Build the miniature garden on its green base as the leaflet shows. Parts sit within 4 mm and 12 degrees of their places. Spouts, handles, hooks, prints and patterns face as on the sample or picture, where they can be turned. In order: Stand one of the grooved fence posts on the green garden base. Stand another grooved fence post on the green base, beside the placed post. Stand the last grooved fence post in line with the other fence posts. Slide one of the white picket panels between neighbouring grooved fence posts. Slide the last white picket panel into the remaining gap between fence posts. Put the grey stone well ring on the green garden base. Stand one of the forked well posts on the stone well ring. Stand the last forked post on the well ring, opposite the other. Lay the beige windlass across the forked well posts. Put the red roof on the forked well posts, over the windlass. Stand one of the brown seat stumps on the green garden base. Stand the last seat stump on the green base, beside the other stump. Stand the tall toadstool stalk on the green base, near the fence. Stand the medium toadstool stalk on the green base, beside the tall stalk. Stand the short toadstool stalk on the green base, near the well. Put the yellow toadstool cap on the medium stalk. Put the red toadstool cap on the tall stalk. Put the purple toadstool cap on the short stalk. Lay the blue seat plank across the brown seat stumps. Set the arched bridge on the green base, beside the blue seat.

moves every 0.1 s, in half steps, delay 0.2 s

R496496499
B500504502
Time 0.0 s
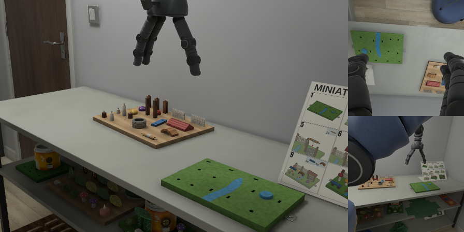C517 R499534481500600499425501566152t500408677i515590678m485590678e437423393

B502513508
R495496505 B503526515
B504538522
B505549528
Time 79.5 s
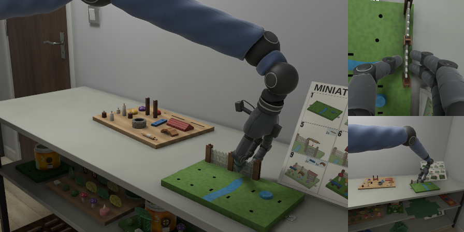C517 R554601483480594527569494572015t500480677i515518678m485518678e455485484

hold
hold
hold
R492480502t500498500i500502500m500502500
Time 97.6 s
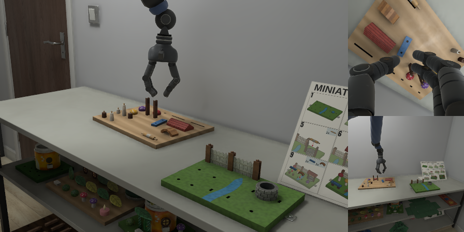C517 R488580597494600492400495504024t500476677i515523679m485522678e438429530

R460508572503472502500e521534540
R470510554502480501500e518530533
R479512538501486503500
R485510523501490503500
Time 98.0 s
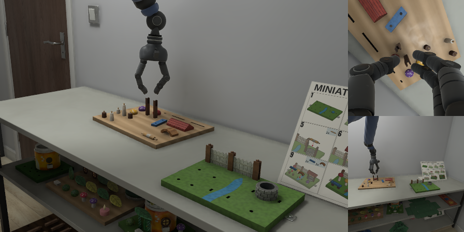C517 R479583615494599491402492481024t500476677i515523679m485522678e441433539

R490508513502494501500
R494504503
hold
R498496499
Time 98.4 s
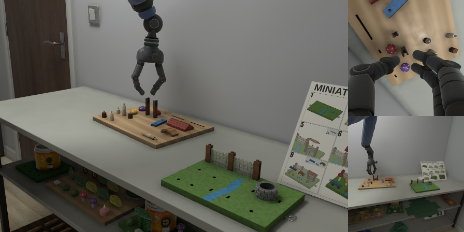C517 R476585619493599491404491475024t500476677i515523679m485522678e441435543

hold
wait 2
R499496497
hold
hold
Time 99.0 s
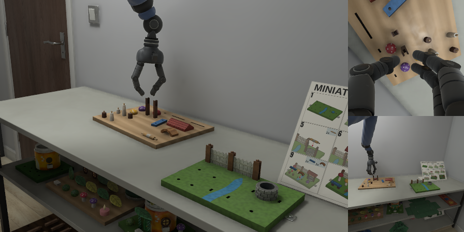C517 R476586620493599491404491475024t500476677i515523679m485522678e442435543

hold
R497508496
R497520496501502498500
R499532497501504498500
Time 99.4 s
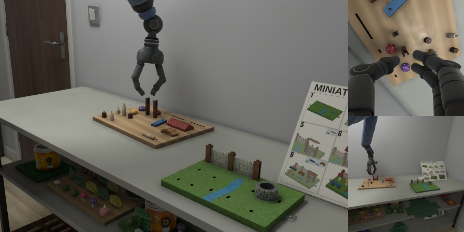C517 R476586619493599491404491475024t500476677i515523679m485522678e442435543

R499538497500504500500
R497534496
R497524498
R496514500
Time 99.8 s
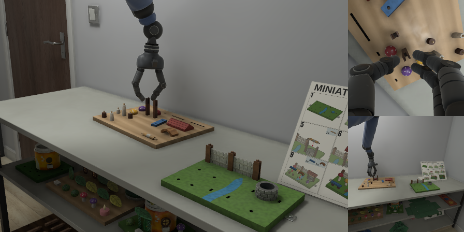C517 R477594619493599491403491477024t500476677i515523679m485522679e445440544

R497508501
R498502499
hold
Rt500504500i500495500m500495500
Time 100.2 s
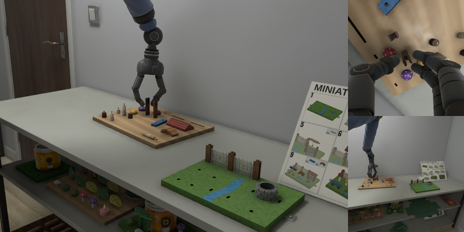C517 R477597619493599491403491477024t500476677i515523679m485522679e446442545

Rt500505500i500494500m500494500
Rt500505500i500494499m500494499
Rt500505500i500494499m500494499
Rt500505500i500494500m500494500
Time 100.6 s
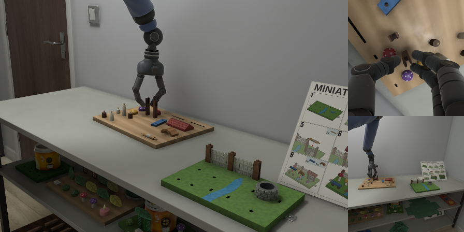C517 R477597619493599491403491477016t500479677i515519679m485518679e446442545

Rt500505500i500495500
Rt500499500i500501500m500495500
Rt500499500m500494500
Rt500504499i500496499m500498499
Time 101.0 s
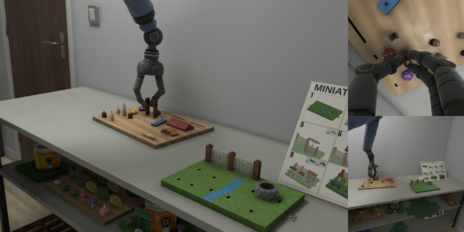C517 R477597619493599491403491477007t500483677i515515679m485512678e446441545

Rt500509497i500492498m500496498
Rt500514495i500488496m500494496
Rt500513495i500487496m500494497
Ri500487495m500495498
